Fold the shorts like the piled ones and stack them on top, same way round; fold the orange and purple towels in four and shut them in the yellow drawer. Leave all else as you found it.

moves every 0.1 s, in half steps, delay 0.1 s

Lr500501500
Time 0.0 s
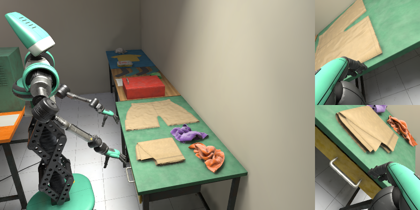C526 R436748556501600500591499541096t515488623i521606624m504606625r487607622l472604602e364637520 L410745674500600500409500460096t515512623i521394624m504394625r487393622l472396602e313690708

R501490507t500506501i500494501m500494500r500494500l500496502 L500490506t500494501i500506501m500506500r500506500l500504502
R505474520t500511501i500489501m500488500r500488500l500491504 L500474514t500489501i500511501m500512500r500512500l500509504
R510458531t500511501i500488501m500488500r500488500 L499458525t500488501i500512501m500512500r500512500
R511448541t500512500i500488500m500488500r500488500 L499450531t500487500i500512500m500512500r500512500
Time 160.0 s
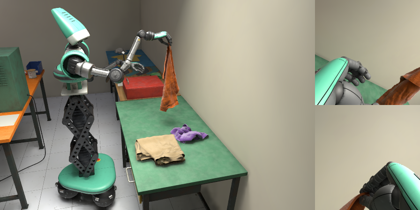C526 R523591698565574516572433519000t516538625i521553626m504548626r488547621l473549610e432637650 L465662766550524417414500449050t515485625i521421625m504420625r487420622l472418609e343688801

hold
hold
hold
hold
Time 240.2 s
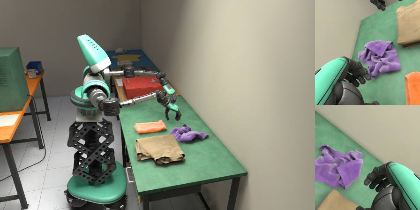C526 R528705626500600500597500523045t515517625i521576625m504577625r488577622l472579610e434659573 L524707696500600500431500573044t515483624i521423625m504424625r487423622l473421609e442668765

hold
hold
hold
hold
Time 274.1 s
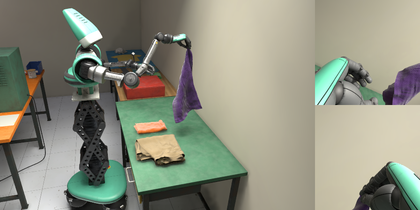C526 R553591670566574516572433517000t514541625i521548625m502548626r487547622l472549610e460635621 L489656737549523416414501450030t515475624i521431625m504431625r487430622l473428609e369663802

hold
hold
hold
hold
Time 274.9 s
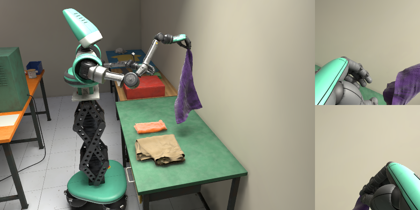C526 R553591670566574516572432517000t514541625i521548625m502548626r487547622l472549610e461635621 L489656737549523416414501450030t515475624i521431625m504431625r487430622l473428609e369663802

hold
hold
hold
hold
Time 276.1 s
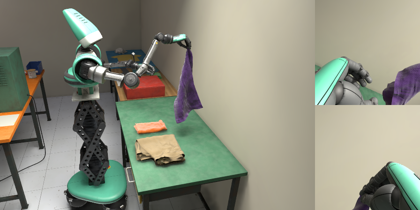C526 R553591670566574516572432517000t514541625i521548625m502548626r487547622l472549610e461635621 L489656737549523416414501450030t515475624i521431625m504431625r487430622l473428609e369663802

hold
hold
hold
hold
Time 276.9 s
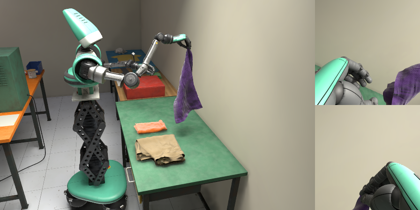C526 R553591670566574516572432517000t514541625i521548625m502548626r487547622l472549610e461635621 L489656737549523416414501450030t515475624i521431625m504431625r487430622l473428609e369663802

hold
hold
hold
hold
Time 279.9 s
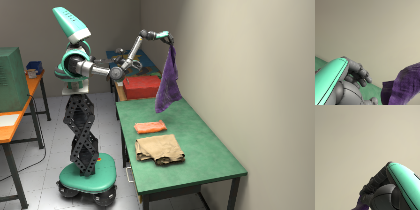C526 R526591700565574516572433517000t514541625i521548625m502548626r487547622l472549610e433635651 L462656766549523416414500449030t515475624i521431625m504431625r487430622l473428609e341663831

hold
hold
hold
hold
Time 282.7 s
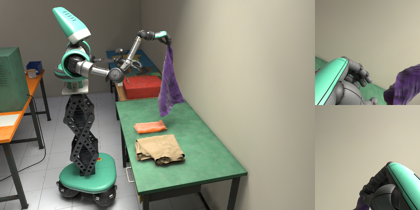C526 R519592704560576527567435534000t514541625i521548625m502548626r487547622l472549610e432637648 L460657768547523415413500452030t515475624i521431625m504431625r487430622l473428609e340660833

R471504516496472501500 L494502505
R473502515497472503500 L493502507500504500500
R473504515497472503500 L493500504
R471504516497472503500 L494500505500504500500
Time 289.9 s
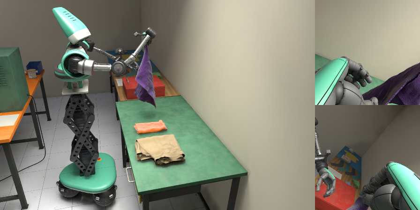C526 R478599729491587549483450585000t514542624i521548625m502548626r487547622l472549610e435628663 L451660775532520407406500467030t515475624i521431625m504431625r487430622l473428609e339628844

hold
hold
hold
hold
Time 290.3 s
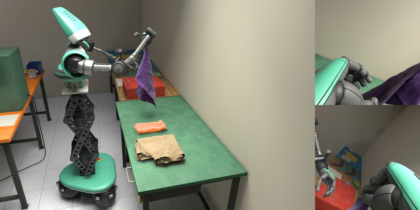C526 R478599729491587549483450585000t514542624i521548625m502548626r487547622l472549610e435628663 L451660775532520407406500467030t515475624i521431625m504431625r487430622l473428609e339628844

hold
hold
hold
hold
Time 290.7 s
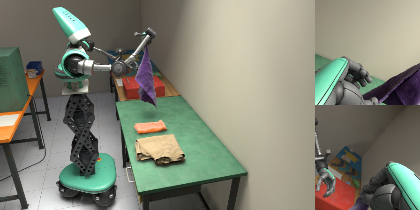C526 R478599729491587549483450585000t514542624i521548625m502548626r487547622l472549610e435628663 L451660775532520407406500467030t515475624i521431625m504431625r487430622l473428609e339628844

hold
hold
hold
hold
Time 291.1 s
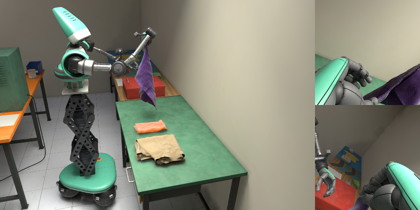C526 R478599729491587549483450585000t514542624i521548625m502548626r487547622l472549610e435628663 L451660775532520407406500467030t515475624i521431625m504431625r487430622l473428609e339628844

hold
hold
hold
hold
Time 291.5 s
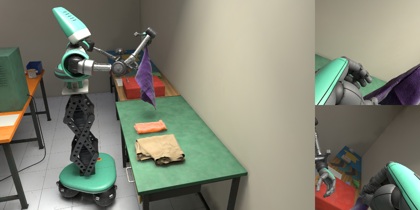C526 R478599729491587549483450585000t514542624i521548625m502548626r487547622l472549610e435628663 L451660775532520407406500467030t515475624i521431625m504431625r487430622l473428609e339628844

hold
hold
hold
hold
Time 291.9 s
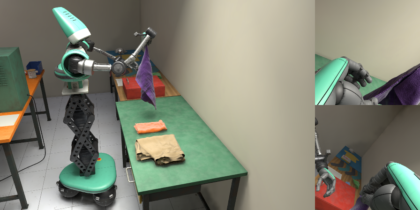C526 R478599729491587549483450585000t514542624i521548625m502548626r487547622l472549610e435628663 L451660775532520407406500467030t515475624i521431625m504431625r487430622l473428609e339628844

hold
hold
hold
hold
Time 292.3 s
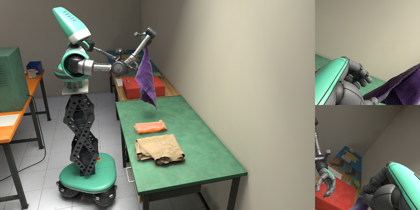C526 R478599729491587549483450585000t514542624i521548625m502548626r487547622l472549610e435628663 L451660775532520407406500467030t515475624i521431625m504431625r487430622l473428609e339628844

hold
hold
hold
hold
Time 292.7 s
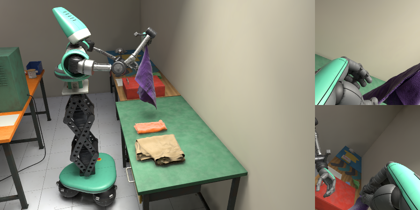C526 R478599729491587549483450585000t514542624i521548625m502548626r487547622l472549610e435628663 L451660775532520407406500467030t515475624i521431625m504431625r487430622l473428609e339628844

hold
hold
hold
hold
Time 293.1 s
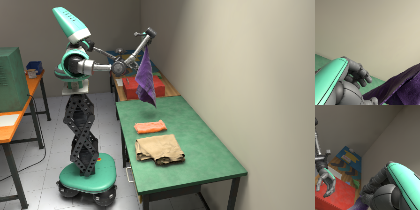C526 R478599729491587549483450585000t514542624i521548625m502548626r487547622l472549610e435628663 L451660775532520407406500467030t515475624i521431625m504431625r487430622l473428609e339628844

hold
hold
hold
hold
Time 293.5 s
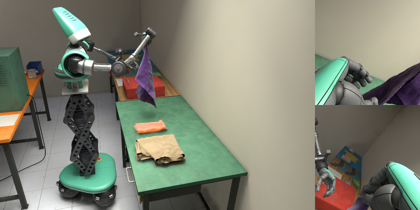C526 R478599729491587549483450585000t514542624i521548625m502548626r487547622l472549610e435628663 L451660775532520407406500467030t515475624i521431625m504431625r487430622l473428609e339628844

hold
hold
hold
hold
R500500500497502506500
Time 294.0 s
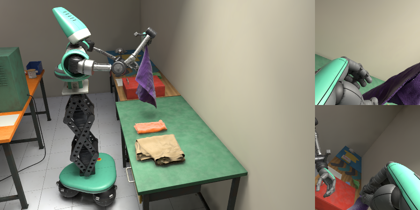C526 R478599729490587549483450585000t514542624i521548625m502548626r487547622l472549610e435628663 L451660775532520407406500467030t515475624i521431625m504431625r487430622l473428609e339628844

R500500500497506511500
R499500501497510517500
R499500499495512521500
R499500499495514524500
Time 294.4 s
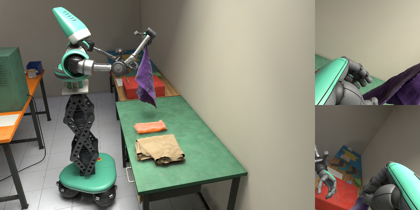C526 R477600729484586547494451587000t514542624i521548625m502548626r487547622l472549610e435628663 L451660775532520407406500467030t515475624i521431625m504431625r487430622l473428609e339628844

R499502499495514524500
R499502499496514523500
R500500500496514523500
R500500500495514524500
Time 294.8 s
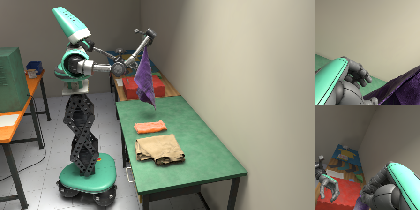C526 R477600729474584547512454588000t514542624i521549625m502548626r487547622l472549610e435630662 L451660775532520407406500467030t515475624i521431625m504431625r487430622l473428609e339628844

R500500500495514524500
R499502499495514521500
R499502499495512521500
R499500499495512524500
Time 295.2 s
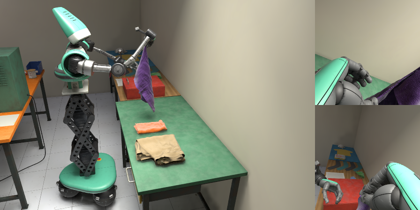C526 R477600729463580547530462588000t514542624i521549625m502548626r487547622l472549610e435631661 L451660775532520407406500467030t515475624i521431625m504431625r487430622l473428609e339628844

R499500499495514524500
R499502499494514522500
R499502499495514521500
R499502499496514523500
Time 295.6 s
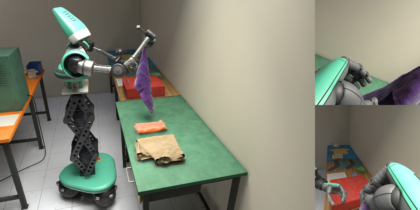C526 R476601729456576548543471585000t514542624i521549625m502548626r487547622l472549610e435632660 L451660775532520407406500467030t515475624i521431625m504431625r487430622l473428609e339628844

R499502499495514524500
R499500499495514524500
R499502499495512521500
R500502500497510517500
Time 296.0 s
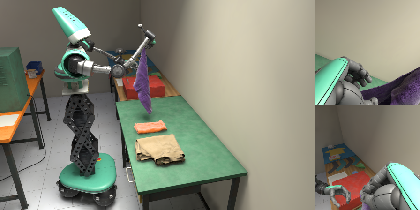C526 R476601729448569551555482581000t514542624i521549625m502548626r487547622l472549610e434633659 L451660775532520407406500467030t515475624i521431625m504431625r487430622l473428609e339628844

R500500500497508511500
R499498499498504507500
hold
R500500500
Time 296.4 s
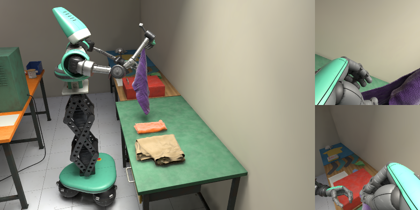C526 R476601729446566552559486579000t514542624i521549625m502548626r487547622l472549610e434633659 L451660775532520407406500467030t515475624i521431625m504431625r487430622l473428609e339628844

R500500500
hold
hold
hold
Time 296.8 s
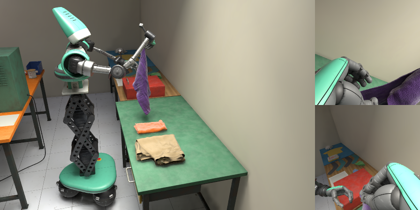C526 R476601729446566552559486579000t514542624i521549625m502548626r487547622l472549610e434633659 L451660775532520407406500467030t515475624i521431625m504431625r487430622l473428609e339628844

hold
hold
hold
hold
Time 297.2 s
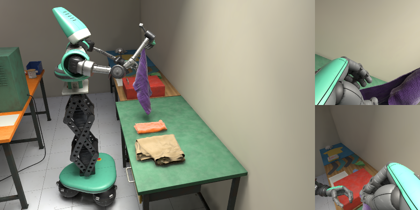C526 R476601729446566552559486579000t514542624i521549625m502548626r487547622l472549610e434633659 L451660775532520407406500467030t515475624i521431625m504431625r487430622l473428609e339628844

hold
hold
hold
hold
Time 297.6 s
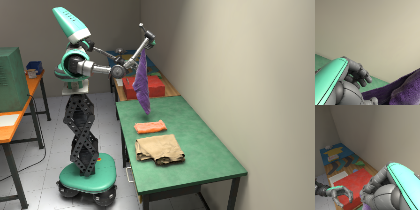C526 R476601729446566552559486579000t514542624i521549625m502548626r487547622l472549610e434633659 L451660775532520407406500467030t515475624i521431625m504431625r487430622l473428609e339628844

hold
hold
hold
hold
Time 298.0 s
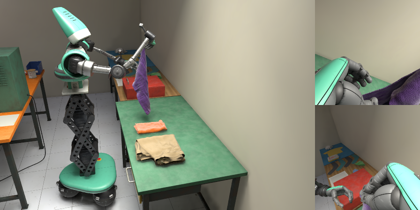C526 R476601729446566552559486579000t514542624i521549625m502548626r487547622l472549610e434633659 L451660775532520407406500467030t515475624i521431625m504431625r487430622l473428609e339628844

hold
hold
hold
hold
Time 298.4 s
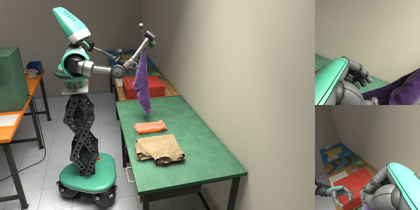C526 R476601729446566552559486579000t514542624i521549625m502548626r487547622l472549610e434633659 L451660775532520407406500467030t515475624i521431625m504431625r487430622l473428609e339628844

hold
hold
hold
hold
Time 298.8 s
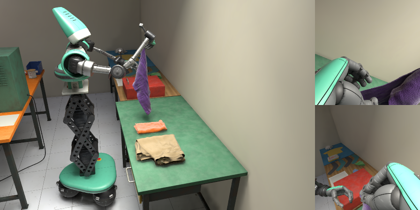C526 R476601729446566552559486579000t514542624i521549625m502548626r487547622l472549610e434633659 L451660775532520407406500467030t515475624i521431625m504431625r487430622l473428609e339628844

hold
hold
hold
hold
